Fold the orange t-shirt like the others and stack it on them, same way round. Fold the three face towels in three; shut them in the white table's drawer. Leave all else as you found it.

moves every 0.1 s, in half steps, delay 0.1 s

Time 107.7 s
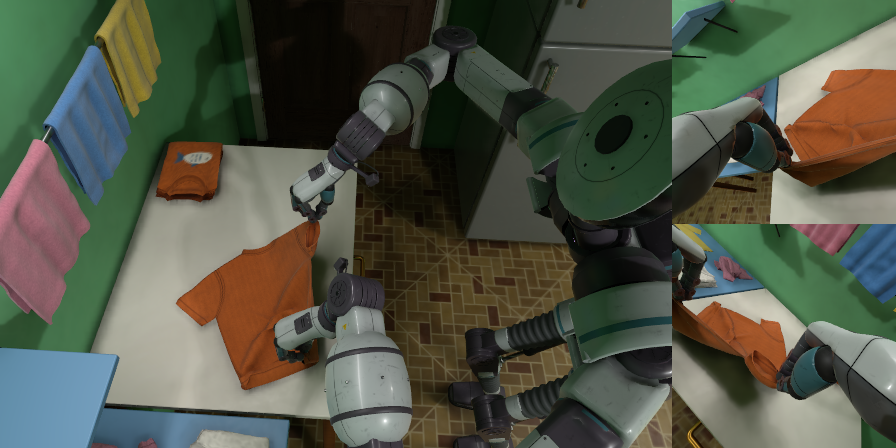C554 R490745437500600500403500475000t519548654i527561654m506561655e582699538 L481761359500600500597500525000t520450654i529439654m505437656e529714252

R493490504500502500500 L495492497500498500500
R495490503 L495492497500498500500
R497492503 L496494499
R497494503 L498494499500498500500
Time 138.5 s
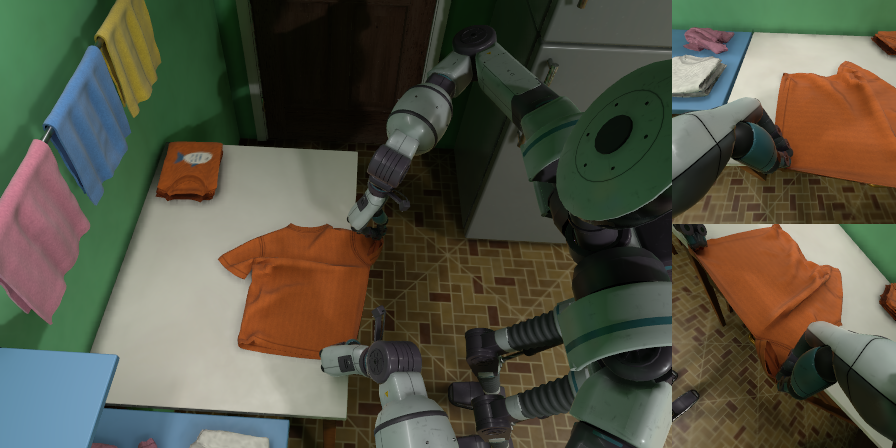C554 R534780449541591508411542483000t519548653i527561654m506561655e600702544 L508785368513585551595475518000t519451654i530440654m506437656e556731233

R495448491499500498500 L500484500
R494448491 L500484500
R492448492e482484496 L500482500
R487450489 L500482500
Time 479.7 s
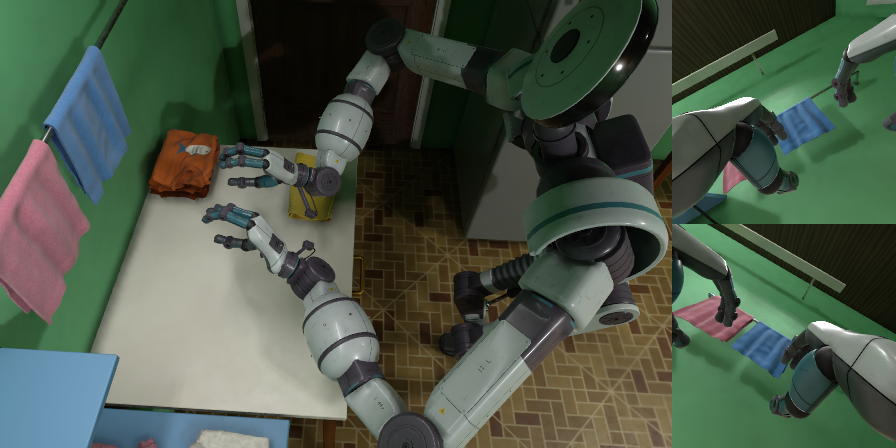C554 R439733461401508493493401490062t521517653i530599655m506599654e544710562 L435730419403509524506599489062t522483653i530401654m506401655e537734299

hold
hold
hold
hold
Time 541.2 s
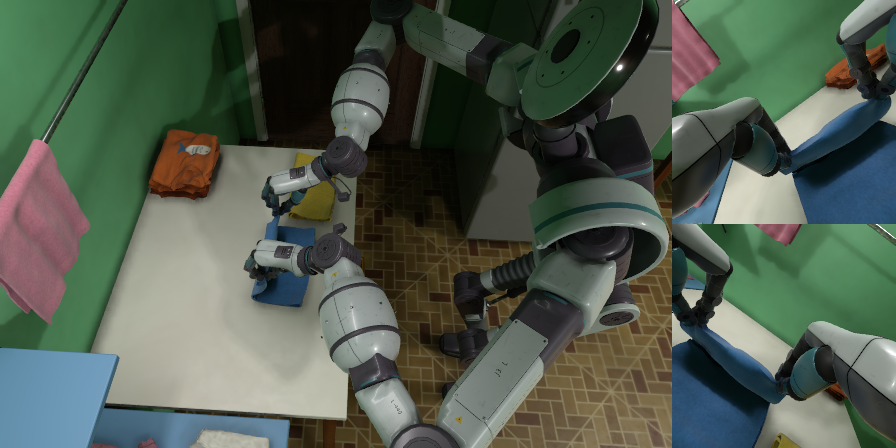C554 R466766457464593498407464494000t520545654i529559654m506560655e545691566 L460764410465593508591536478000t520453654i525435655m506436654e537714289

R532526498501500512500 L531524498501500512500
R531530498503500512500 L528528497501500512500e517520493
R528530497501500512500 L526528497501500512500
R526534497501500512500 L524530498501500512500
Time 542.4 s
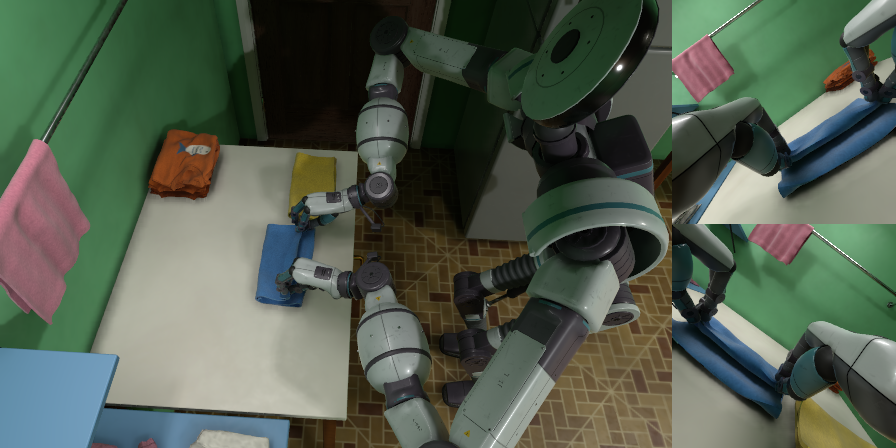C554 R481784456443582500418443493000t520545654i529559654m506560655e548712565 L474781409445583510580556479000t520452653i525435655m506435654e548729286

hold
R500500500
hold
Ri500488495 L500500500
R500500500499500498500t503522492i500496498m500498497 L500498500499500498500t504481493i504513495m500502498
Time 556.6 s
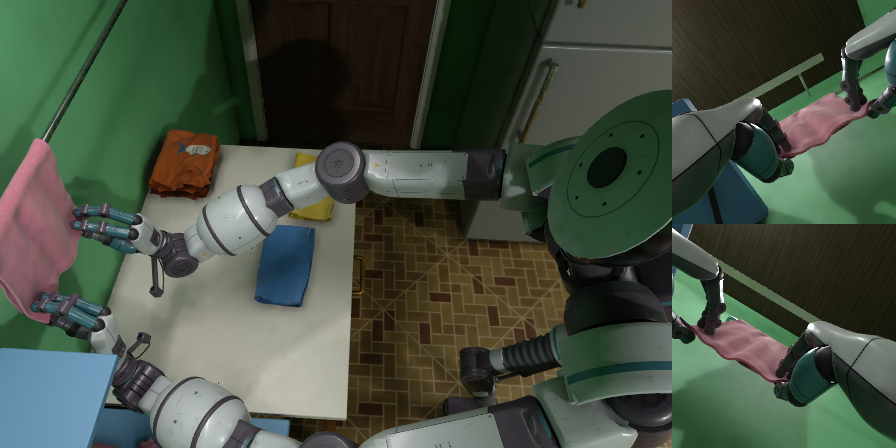C554 R376702399413451492550415485008t521540653i530566655m506572655e508712443 L372700356416451523448585495013t521460653i530429655m506424655e499724290

Rt500505500m500494500 Lt500495500i500506500m500506500
Rt500506500m500494500 Lt500495500i500507499m500506500
Rt500507499m500494499 Lt500494500m500506500
Ri499495498m500498499 Lt500493499m500506499
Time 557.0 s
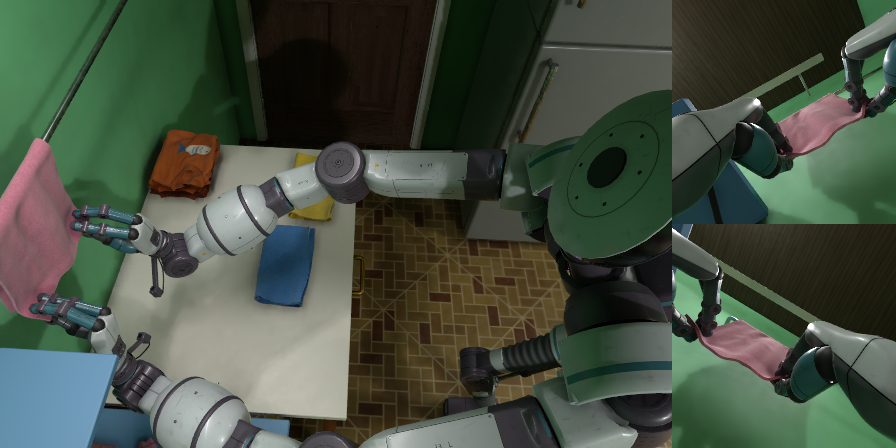C554 R376702399413451492550415485000t521544654i531564655m506564655e508712443 L372700356416451523448585495002t522456654i530434656m506433655e499724290

Rt501517494i499488495m500495497 Lt500497499m500506500
Rt503526490i498481492m501492496 Lt501488496i499511496m500503498
Rt503530488i498478491m501491495 Lt502477492i499518493m500505496
Lt503468488i498523491m501508495
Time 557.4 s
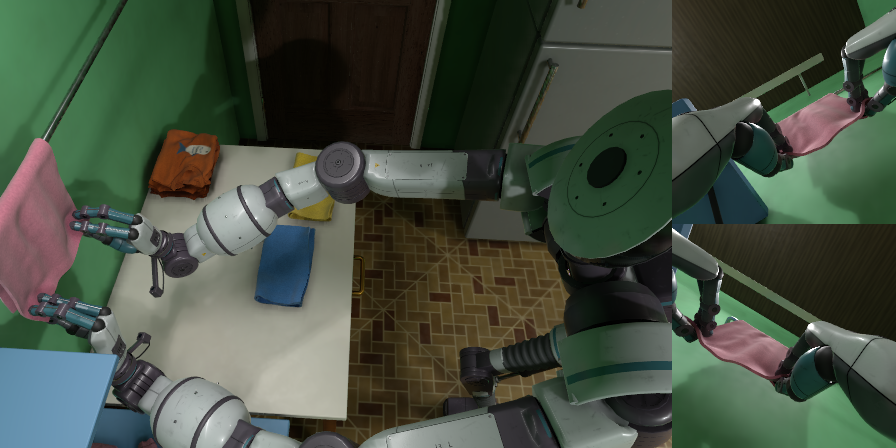C554 R376702399413451492550415485000t521546654i529564655m506562654e508712443 L372700356416451523448585495000t522455654i530435656m506437655e499724290

hold
Lm501507496
hold
Lt503470488
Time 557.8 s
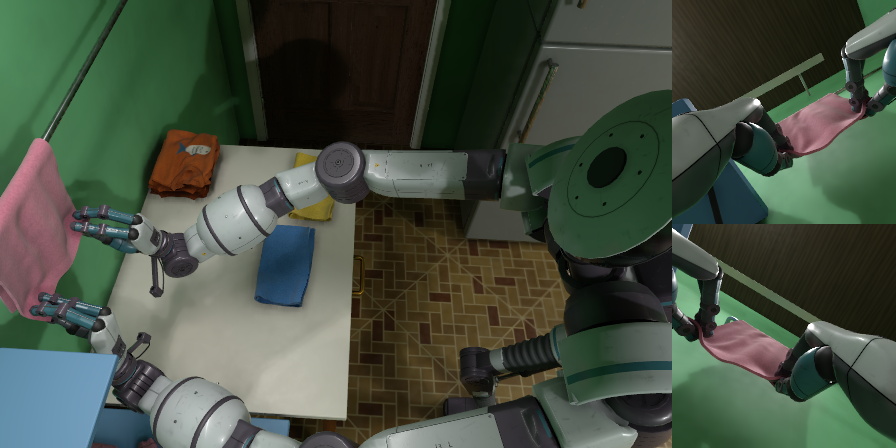C554 R376702399413451492550415485000t521546654i531562655m506561654e508712443 L372700356416451523448585495000t522453654i532435656m507438654e499724290

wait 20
R513502501 L510500499
R525504500 L524500498
R539504500499502498500 L542498493499498498500
R551502497501500496500 L552494492499500496500
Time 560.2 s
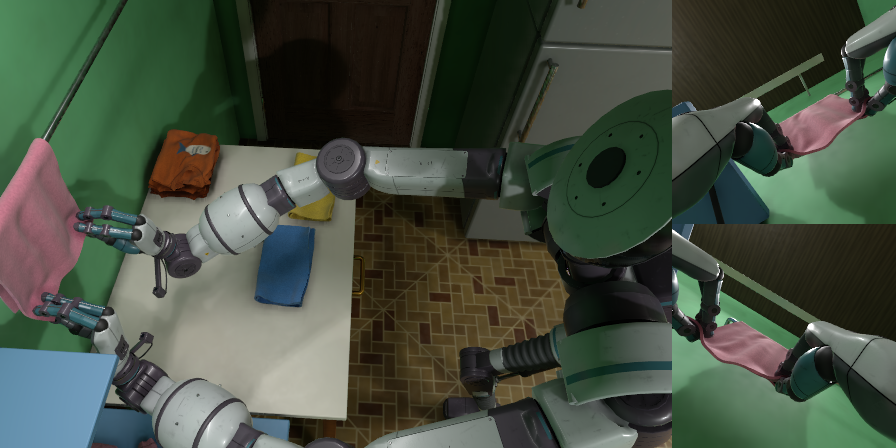C554 R379703399413451492550415485000t521546654i531562655m506561654e509712447 L374701355416451523448586495000t522453654i532435656m507438654e500724286

R562500498501500496500 L560492492499500496500e523498417
R565498497501500496500 L567492495499500496500
R565498495500500494500 L567492495498500494500
R563496496500498492500e530478565 L564490493498502492500
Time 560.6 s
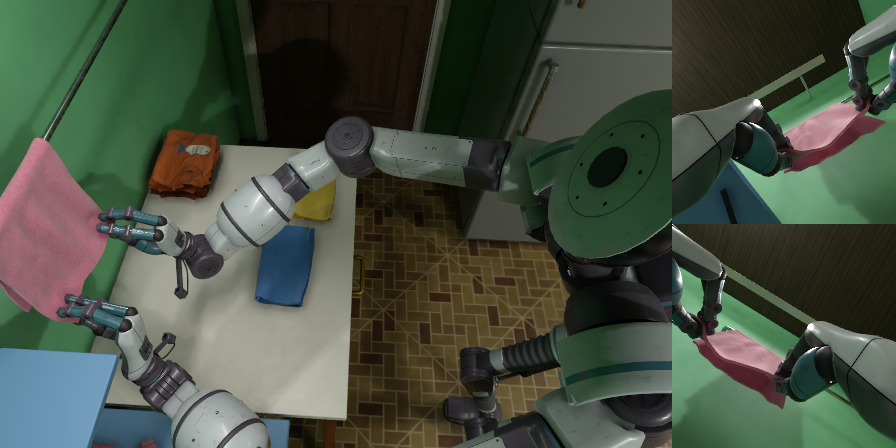C554 R391703398412454493547413485000t521546654i531562655m506561654e515708462 L386699354414454522452587494000t522453654i532435656m507438654e505725269

R564488493499498490500e532474564 L562482494497502490500
R564480493499498490500e533474562 L564480493499502490500
R564480493499498488500e534476559 L565480495499502488500
R563478496498498486500e533474555 L563478496499500488500
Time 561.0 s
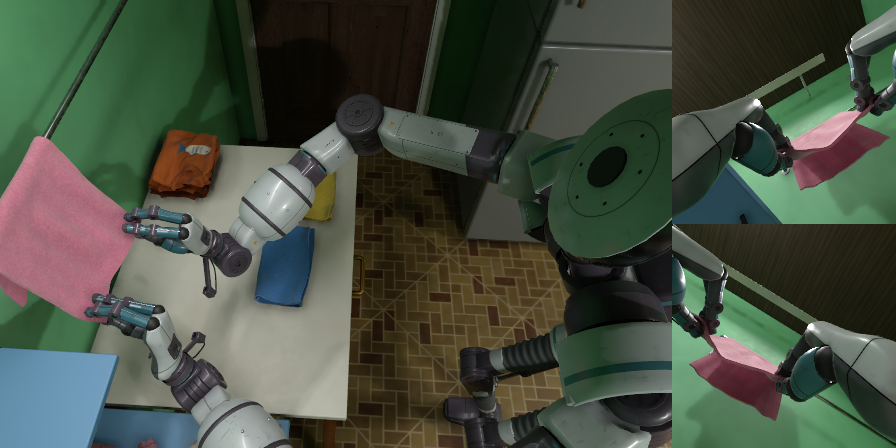C554 R406700397408462493539409486000t521546654i531562655m506561654e523703479 L402696353410462523459591493000t522454654i532435656m507438654e513725251

R563476496498500486500e535476553 L561476494498500486500
R561474494501500487500e533478547 L561476494498502486500
R561474494501498487500e535476546 L562472494499502488500
R561474494498498486500e534478543 L561472494499500488500
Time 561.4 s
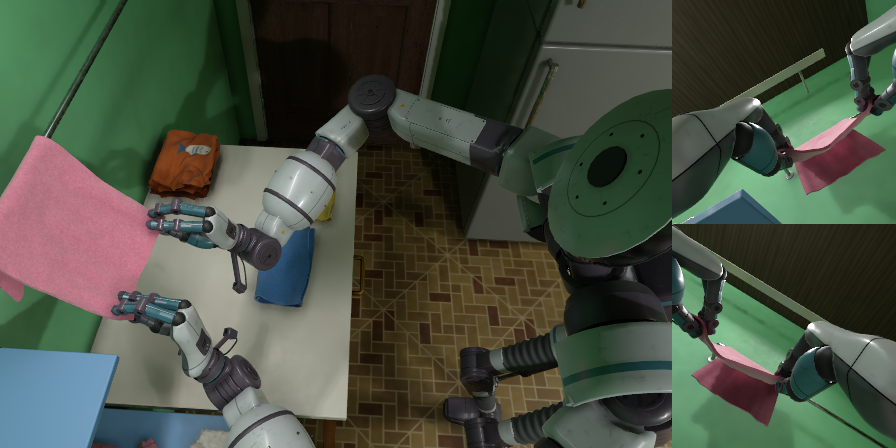C554 R419695396404472494529405487000t521546654i531562655m506561654e530698490 L414691351407472523469595492000t522454654i532435656m507438654e520723239

R561472494498500486500e534476541 L561470496498500486500
R561470494498500486500e533478537 L559468497498500486500
R561468494498500486500e532478535 L559470495498502486500
R559468495498498484500e531476531 L559468495498502484500
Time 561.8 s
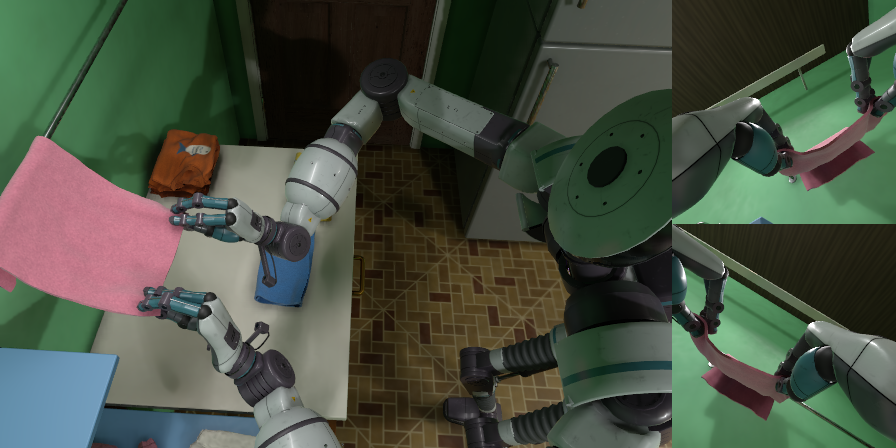C554 R430690395402481494520403488000t521546654i531562655m506561654e536694496 L426686351405481523478597491000t522454654i532435656m507438654e524721233

R559472495500498484500e534476532 L561468494498500484500
R561470494500500484500e530476527 L561468496498500484500
R561472494497500482500e530480527 L561472496498500484500
R561472494497500482500e530480525 L561472494499500482500
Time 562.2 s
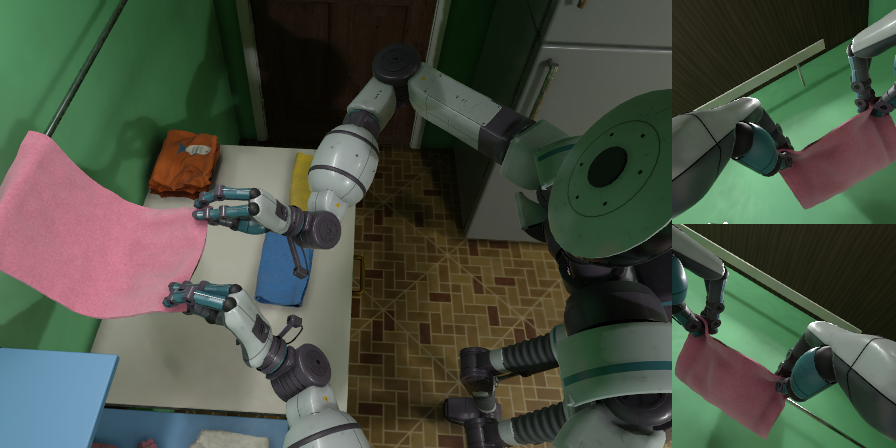C554 R444684394400494494506401489000t521546654i531562655m506561654e544688504 L440680349403494524491599490000t521454654i532435656m507438653e530715224

R561474494499500482500e529478523 L561472494499500482500
R561474494499500482500e526474520 L561472494499500482500
R559476495497500482500e521474515 L557474495497500482500
R552478494497500482500e518476514 L553478496497500482500e508468483
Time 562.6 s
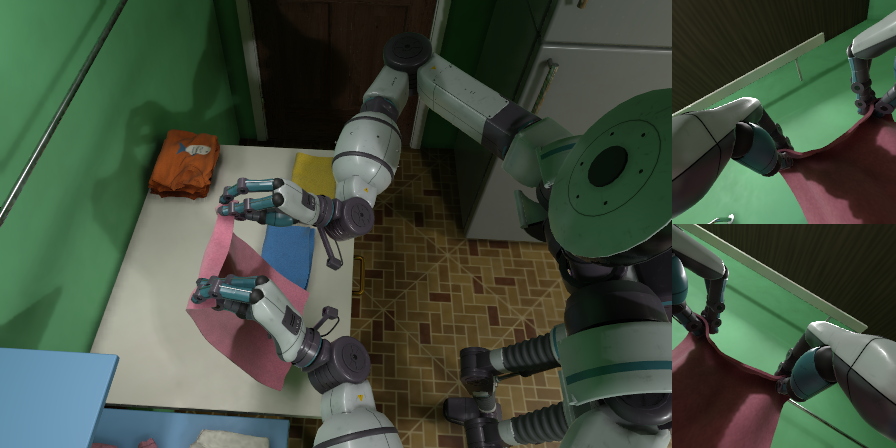C554 R457679393400508493493401490000t521546654i531562655m506561654e549683508 L452675348403507524504599489000t521454654i532436656m507438653e533709219

R542482495498500486500e515480510 L543482497498500484500e507470486
R530486496499500490500 L531486498499500488500e504478493
R516496498500500494500 L514496498e501490498
L504498499
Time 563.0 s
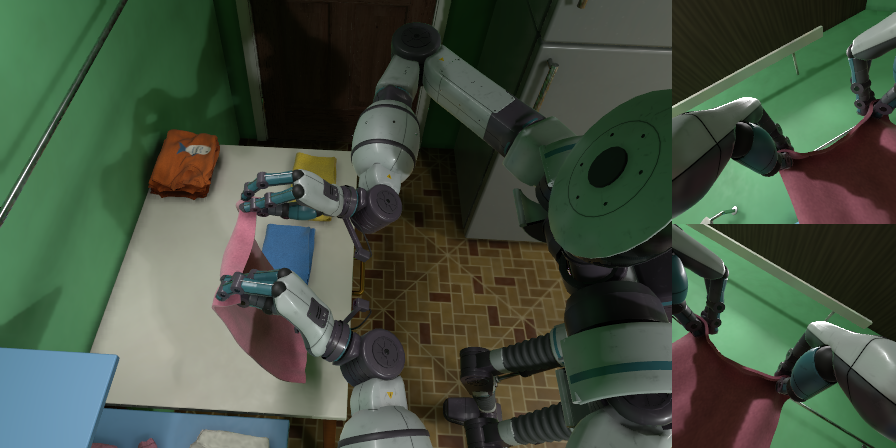C554 R465676392402516493485402491000t521546654i531562655m506561653e552680510 L460672348404516524514598488000t521454654i532436656m507438653e534705217

hold
hold
L500500500
hold
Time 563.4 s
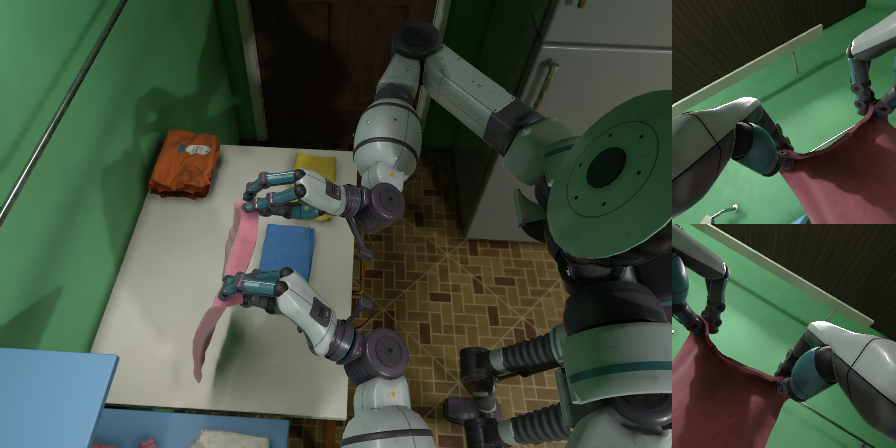C554 R465676392402517493483402491000t521546654i531562655m506561653e552680510 L461672347404517524515598488000t521454654i532436656m507438653e534704217

hold
hold
hold
hold
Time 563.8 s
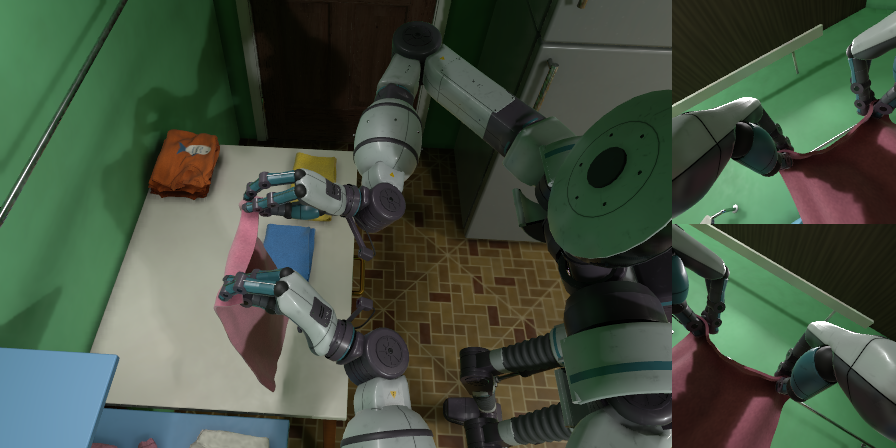C554 R465676392402517493483402491000t521546654i531562655m506561653e552680510 L461672347404517524514598488000t521454654i532436656m507438653e534704217

hold
hold
hold
hold
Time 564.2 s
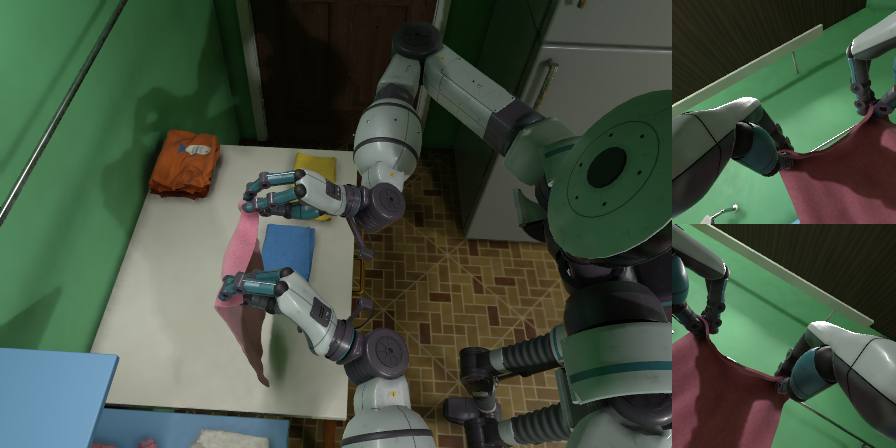C554 R465676392402517493483402491000t521546654i531562655m506561653e552680510 L461672347404517524514598488000t521454654i532436656m507438653e534704217

hold
hold
hold
hold
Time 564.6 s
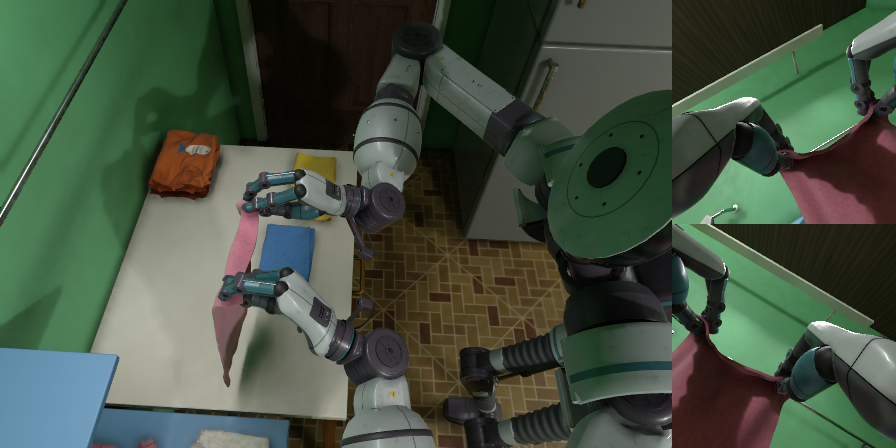C554 R465676392402517493483402491000t521546654i531562655m506561653e552680510 L461672347404517524514598488000t521454654i532436656m507438653e534704217

hold
hold
hold
hold
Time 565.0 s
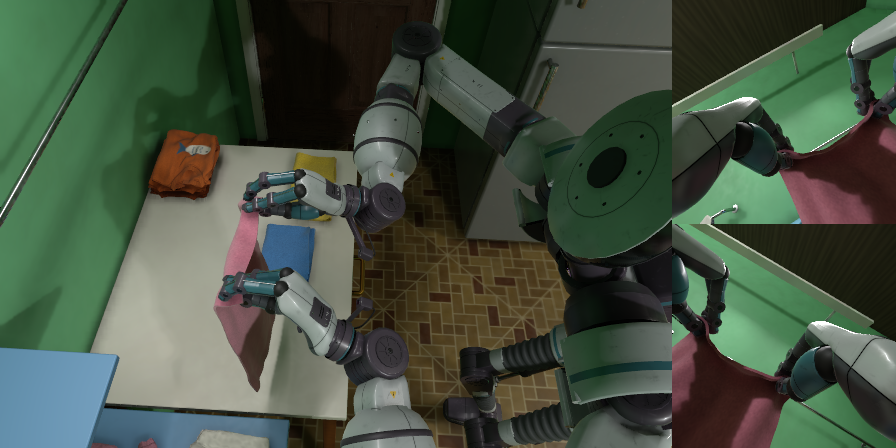C554 R465676392402517493483402491000t521546654i531562655m506561653e552680510 L461672347404517524514598488000t521454654i532436656m507438653e534704217

hold
hold
hold
hold
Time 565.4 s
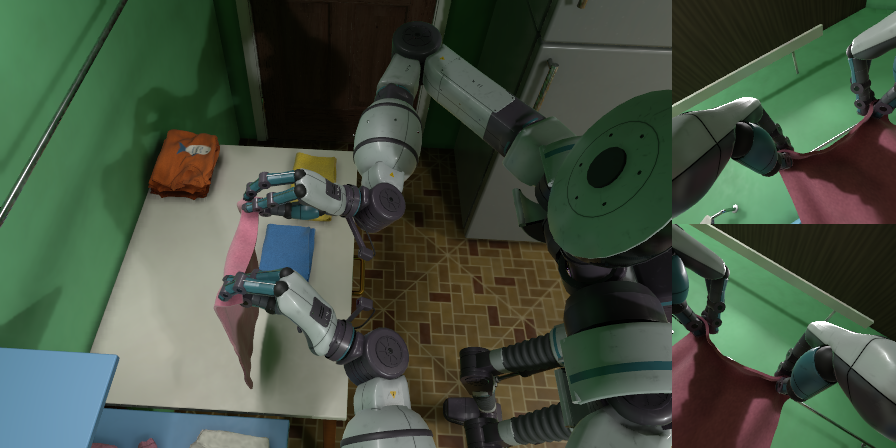C554 R465676392402517493483402491000t521546654i531562655m506561653e552680510 L461672347404517524514598488000t521454654i532436656m507438653e534704217

L498500501499500498500
R492498500498500494500 L491500498500500494500
R482498501499500488500 L483498498499500490500
R471498499498500484500 L472498497498500484500
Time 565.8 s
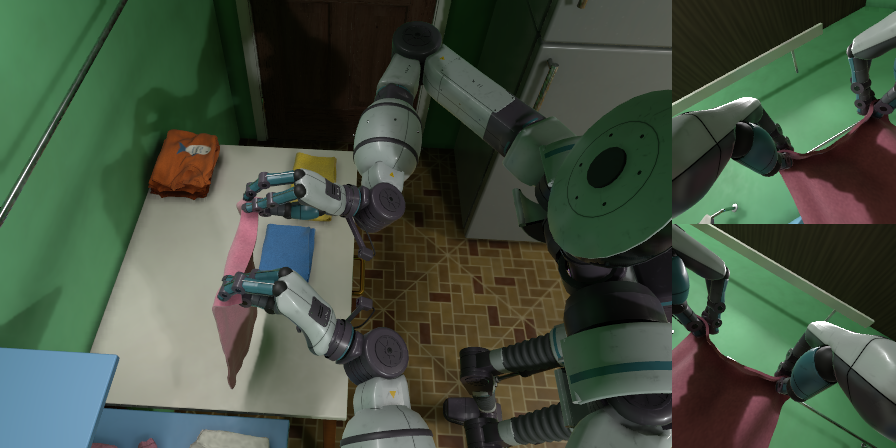C554 R464676392402520493481402491000t521546654i531562655m506561653e552679510 L460672347405520524517598488000t521454654i532436656m507438653e534703217

R463498500497500480500 L464500495498500478500
R457498501498500476500e494468491 L455500493497500474500
R453498502497500472500e496462493 L451500494497500472500e491462505
R451498503497500472500e495466491 L449498495499500471500e489460507
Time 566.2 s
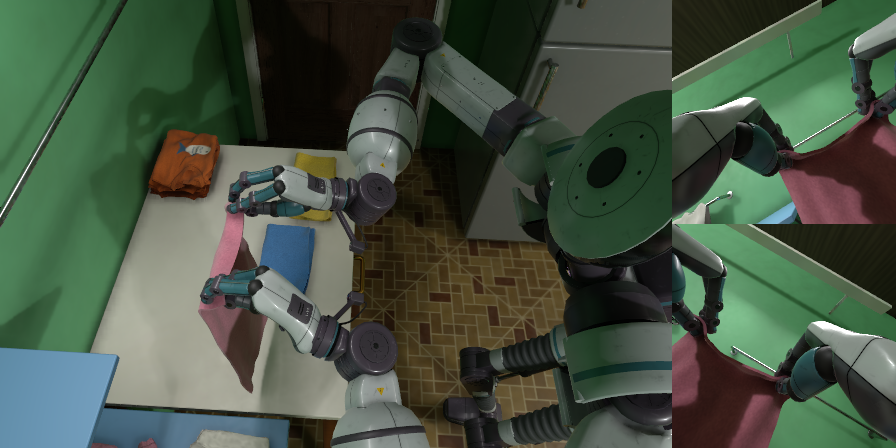C554 R457677391406532493469405492000t521546654i531562655m506561653e550675508 L453673347408533524530594487000t521454654i532436656m507438653e533700217

R449496503497500472500e493466489 L449496497499500473500e488460509
R449502503497500472500e491472490 L448506499497500474500e483470515
R447498504497500474500e491470488 L446500500497500474500e481468515
R447498504498500476500e491470488 L447500502497500474500e478470520
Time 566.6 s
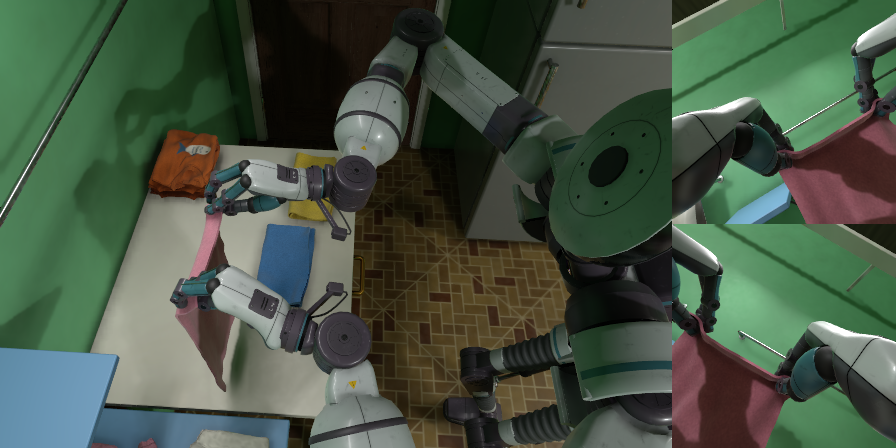C554 R445678392415552492448415495000t521546653i531562655m506561653e548667506 L441674346418552523550586485000t521454654i532436655m507438653e529691220

R448500506498500478500e491470488 L449500501498500476500e481472515
R448498506498498478500 L449500503498500478500e479470522
R448500506498500478500 L448500506499500480500
R448498506499500480500 L448500506499500480500
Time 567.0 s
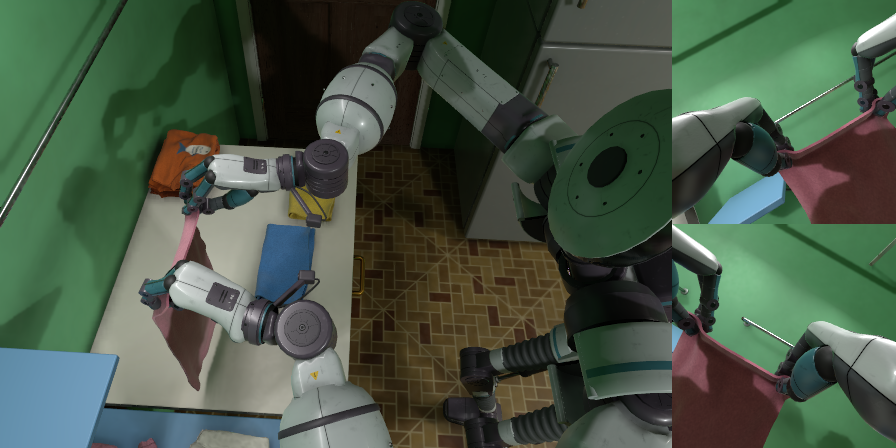C554 R435678393425565491435424495000t520546653i531562655m506561653e546661502 L430674347428566522564575484000t521454654i532436655m507438653e524685224

R448502506497500480500 L447502504499500480500
R446498506497500482500 L447500504499500482500
R448498506497500482500e483474474 L448500506497500482500e480472526
R448500506497500482500 L447502504497500482500
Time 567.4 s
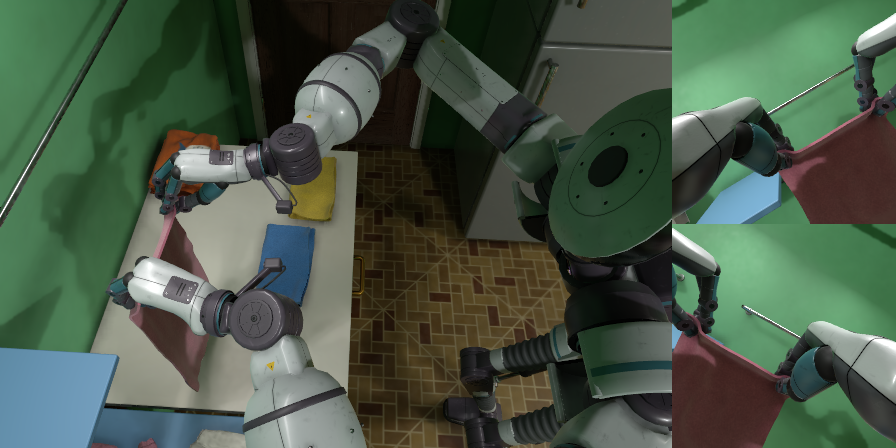C554 R425679393433574490426433496000t520546653i531561655m506561653e543659499 L421675347437574521573567484000t521454654i532436655m507438653e521682229

R448500506498500484500 L447500504498500484500
R448500506500500484500 L447502504500500484500
R448502506500500484500e480480472 L448504506500500485500
R448504506498500486500e477482469 L447506504498500486500
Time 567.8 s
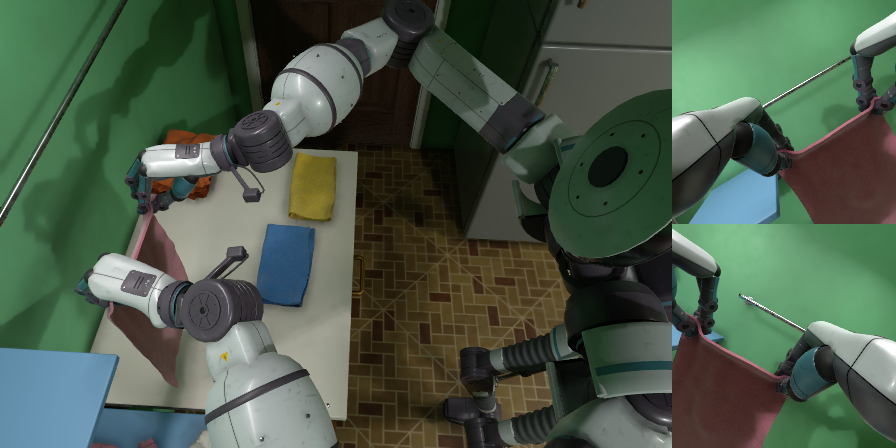C554 R414680394443582489418443497000t520546653i531561655m506561653e538655493 L410676348447582520581556482000t521454654i532436655m507438653e516678235

R448506506498500486500e477486469 L449506503498500486500
R452506507499500488500e477488469 L452506505499500488500
R456506506499500490500 L455508504499500490500
R466504503500500492500 L466506503500500492500e484490527
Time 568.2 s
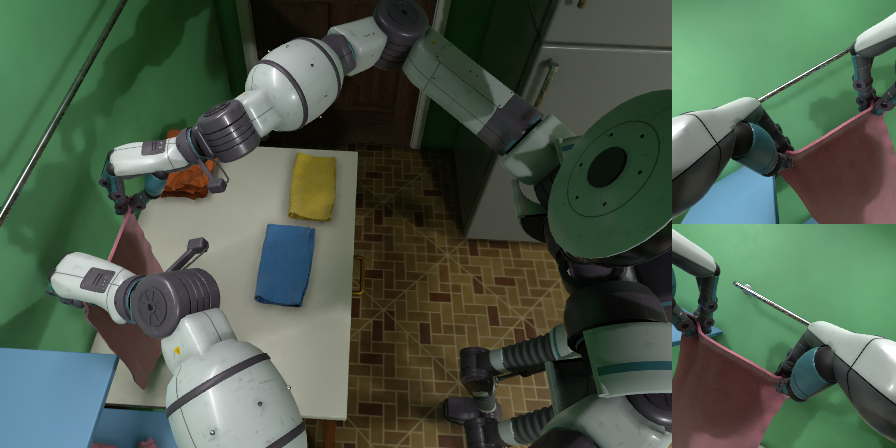C554 R403682395454588488412453497000t520546653i531561655m506561653e532651485 L398678349457588520587547482000t521454654i532436655m507438653e510675245

R476504502498500494500 L475504500498498494500e492488517
R488500501 L488502501
hold
R500498500 L500496500500500500500
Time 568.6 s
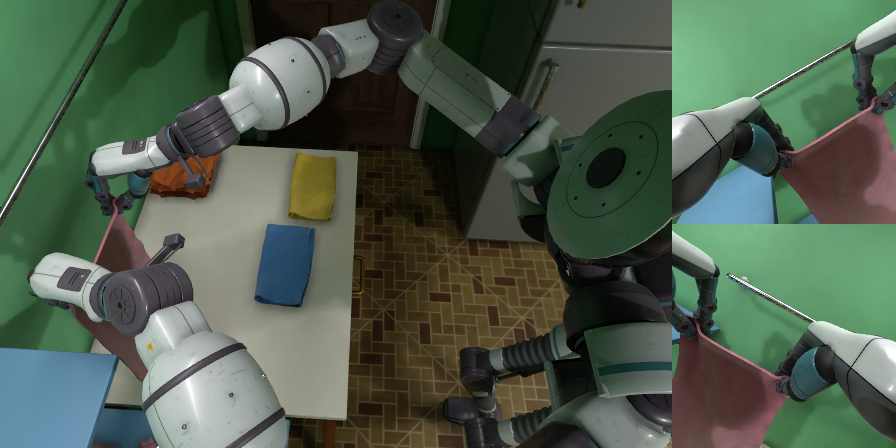C554 R398683396457589488410457497000t520546653i531561655m506561653e531651483 L394679350460590519589543482000t521454654i532436655m507438653e508673247

hold
hold
hold
hold
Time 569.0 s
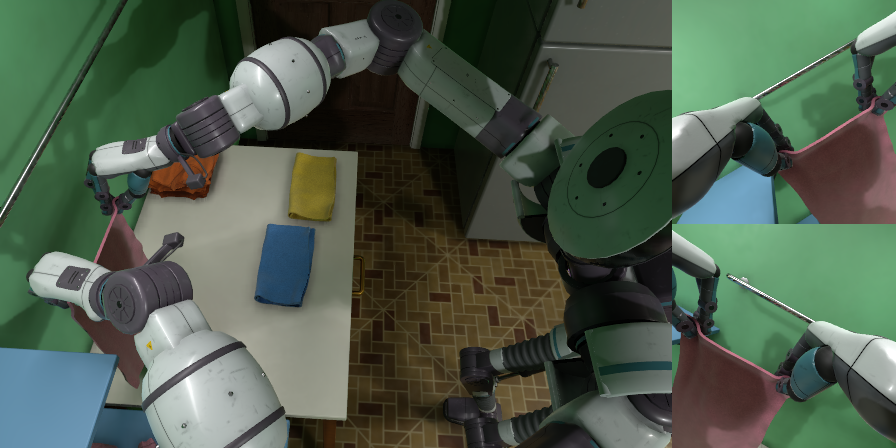C554 R398683396457589488410456497000t520546653i531561655m506561653e530651483 L394679350460590519589543482000t521454654i532436655m507438653e508673247

L502500499
hold
hold
hold
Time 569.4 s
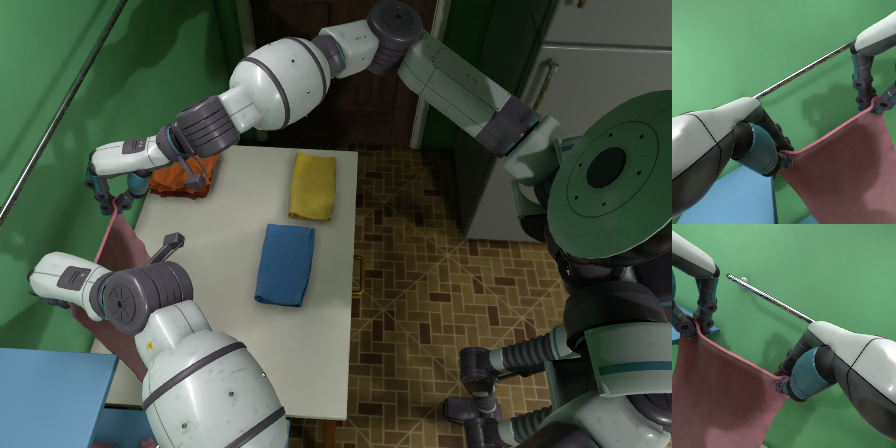C554 R398683396457589488410456498000t520546653i531561655m506561653e530651483 L394679350460590519588543482000t521454654i532436655m507438653e508673247

hold
hold
R508506500 L506506498
R516512500501500498500 L516510498
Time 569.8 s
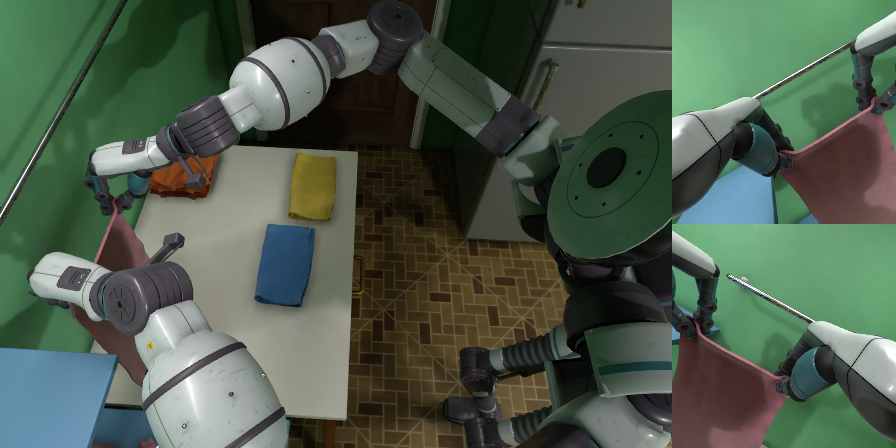C554 R398683396457589488410456498000t520546653i531561655m506561653e530651483 L394679350460590519588543482000t521454654i532436655m507438653e508673247

R527518499 L526516497
R534518497 L534520497
R541524497499502498500e515500519 L538524496
R543524497499502496500 L543524497501502498500
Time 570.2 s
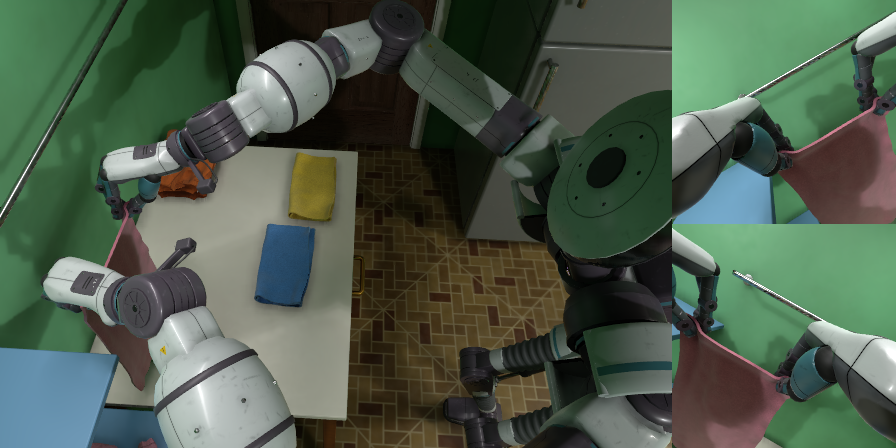C554 R403686395457590488410457497000t520546653i531561655m506561653e532653486 L399682349460590519588543482000t521454654i532436655m507438653e510675244

R543524497501500496500 L545522496
R545524496 L545524496499500496500
R544522494501500496500 L544522494e518502474
R545520496 L547520496499500496500e517500477
